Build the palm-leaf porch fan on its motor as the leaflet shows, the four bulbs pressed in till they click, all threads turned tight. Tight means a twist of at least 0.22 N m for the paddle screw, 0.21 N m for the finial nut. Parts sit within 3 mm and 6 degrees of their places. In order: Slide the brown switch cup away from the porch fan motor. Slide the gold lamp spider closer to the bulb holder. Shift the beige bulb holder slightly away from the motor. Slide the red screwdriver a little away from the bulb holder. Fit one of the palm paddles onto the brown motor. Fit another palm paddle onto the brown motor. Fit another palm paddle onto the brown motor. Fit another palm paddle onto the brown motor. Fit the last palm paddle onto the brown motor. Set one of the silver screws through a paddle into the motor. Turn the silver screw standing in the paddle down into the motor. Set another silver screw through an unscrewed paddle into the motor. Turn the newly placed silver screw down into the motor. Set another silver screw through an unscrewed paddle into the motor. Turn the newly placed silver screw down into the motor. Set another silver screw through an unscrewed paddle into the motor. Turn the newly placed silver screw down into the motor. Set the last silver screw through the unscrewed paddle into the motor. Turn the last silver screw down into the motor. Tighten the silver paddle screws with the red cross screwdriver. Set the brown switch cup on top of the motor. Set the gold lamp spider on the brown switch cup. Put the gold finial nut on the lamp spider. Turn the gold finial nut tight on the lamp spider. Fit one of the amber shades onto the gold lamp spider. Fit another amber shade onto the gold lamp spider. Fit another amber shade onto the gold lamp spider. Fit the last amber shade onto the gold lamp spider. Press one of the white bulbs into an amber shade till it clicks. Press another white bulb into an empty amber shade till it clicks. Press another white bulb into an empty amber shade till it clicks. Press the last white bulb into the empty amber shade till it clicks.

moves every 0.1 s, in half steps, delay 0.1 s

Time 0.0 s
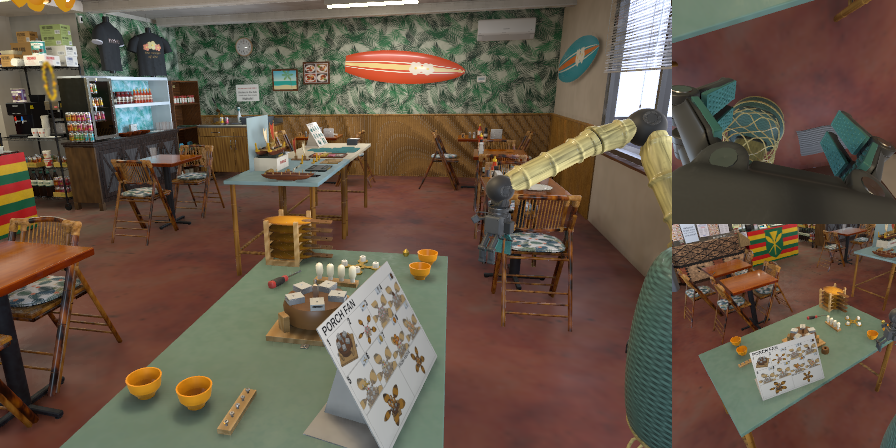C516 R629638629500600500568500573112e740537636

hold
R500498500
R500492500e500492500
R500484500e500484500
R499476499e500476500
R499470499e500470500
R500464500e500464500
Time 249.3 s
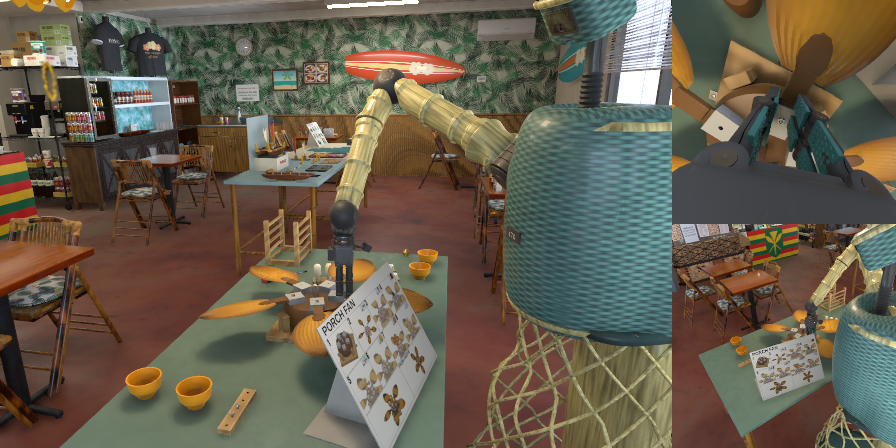C516 R504650599500600500497500400022e546502667

R499502499
hold
R497502500500504500500
R499502499500522500500
R497502494500546500500e494502495
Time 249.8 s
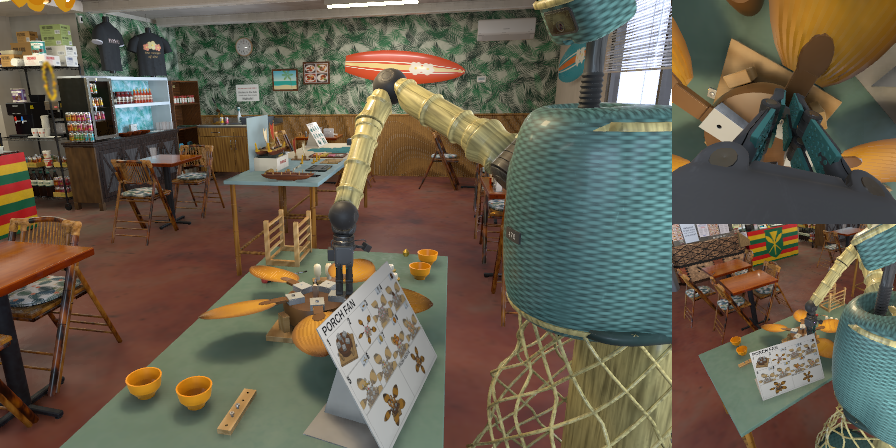C516 R504650599500600500495500400009e545502667

R497502492501572499500
R493502490500592500500e490502493
R491502492500600500500e491504495
R490502493500602500500e491502495
R488502495500604500500e491502492
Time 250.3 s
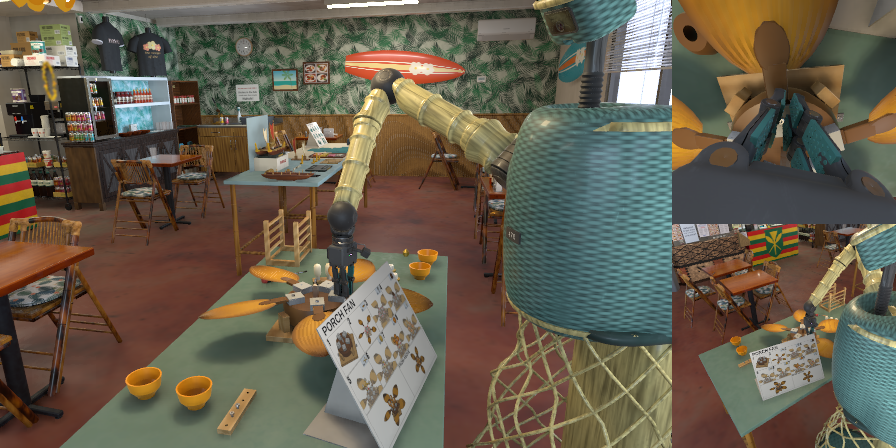C516 R503650596500600500428500430009e543503665

R487502499501608499500e491500492
R487502502501608499500e493500493
R487502505501608499500e493498493
R488502508503608500500e494494492
R490502510503608500500e495494490
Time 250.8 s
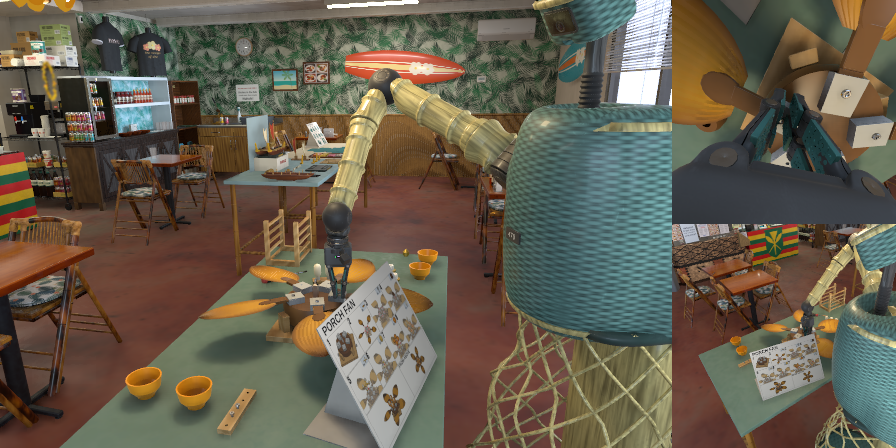C516 R499650595500600499402500521009e541502663

R492502512501608499500e497492492
R493502513501608499500e497492492
R496502516501606499500e498490493
R499502516501608499500e500490494
R502502515501608499500e500490492
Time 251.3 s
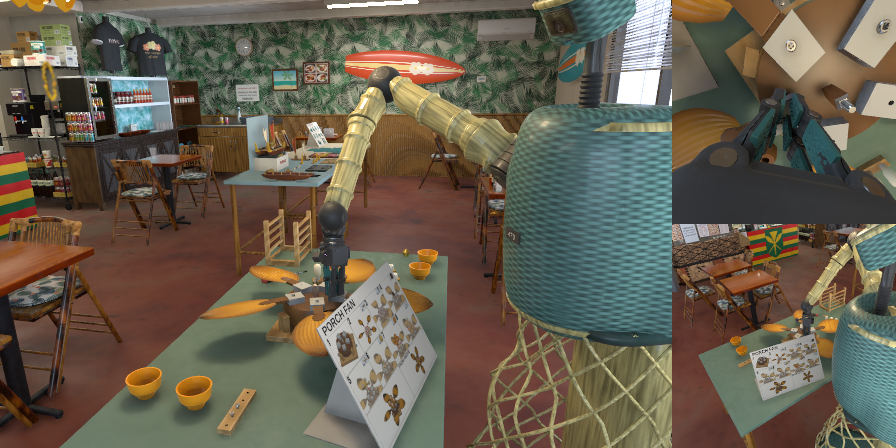C516 R496650598500600499465501594009e541500661

R505502515501608499500e500488492
R508502515500606497500e501486490
R510502512500608497500e501484490
R513502512500610497500e500484489
R513502509499606499500e500482486
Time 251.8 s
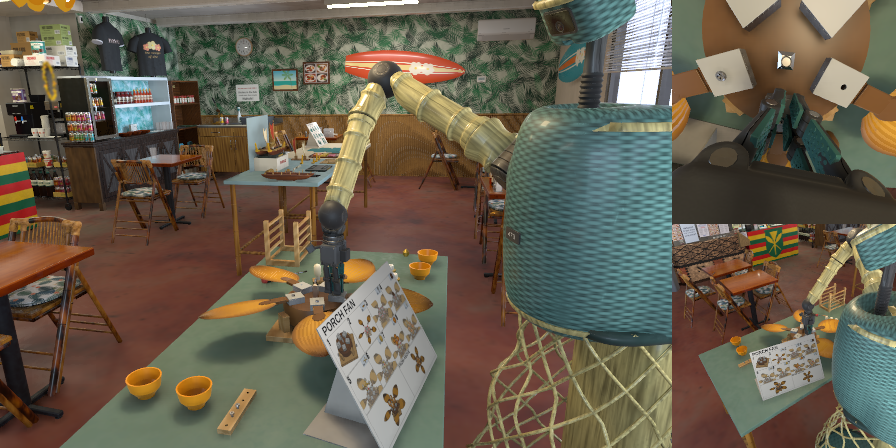C516 R497650602500600500559500580009e541495658

R516502507499604499500e499482483
R516502504499604499500e496480480
R516502501500602497500e492478473
R514500500500594497500e492480473
R511500497499578499500e494484478
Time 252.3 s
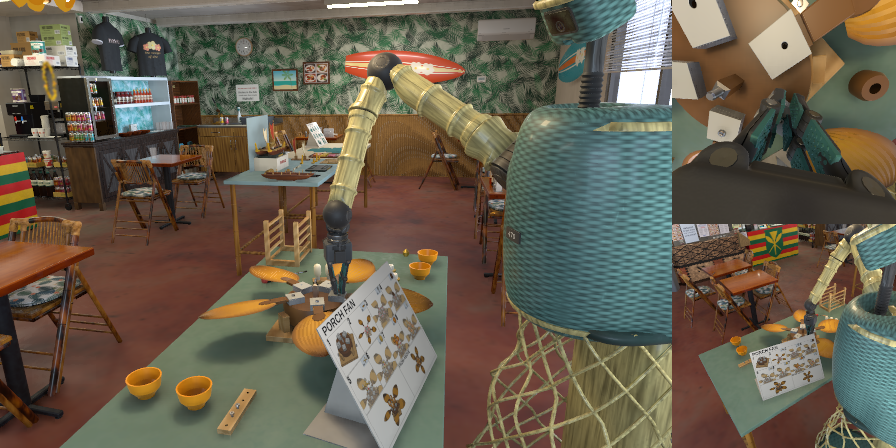C516 R500650603499600500600501499009e539489651

R508502497499554499500e494490483
R504502498500526500500e495496490
hold
hold
R501502499500502500513
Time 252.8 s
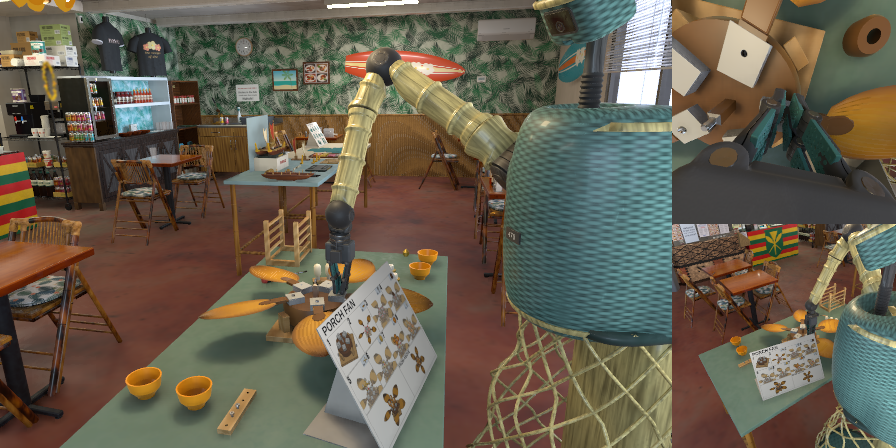C516 R501650603499600500595500467009e539488649

hold
hold
R503502500
hold
hold
